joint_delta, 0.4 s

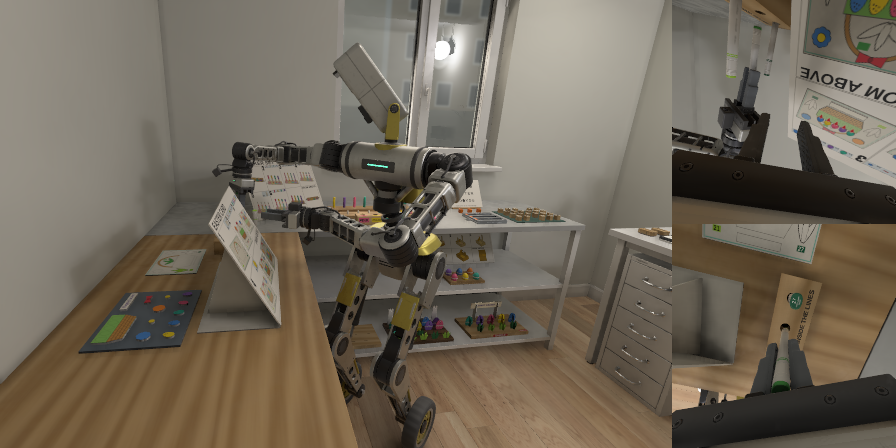R joints 108 104 -103 123 -94 92 -146, 297 -447 155, 10 -3 -99, -27 -96 0, 12. L joints 55 -3 -98 102 -33 -39 -92, 307 -286 177, 39 -92 0, 92 39 0, 34. Torso joints 357. Base. Camera 1081 583 495, -76 -58 -29, -61 79 4

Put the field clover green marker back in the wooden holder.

R467502466499471441501488 B500500500
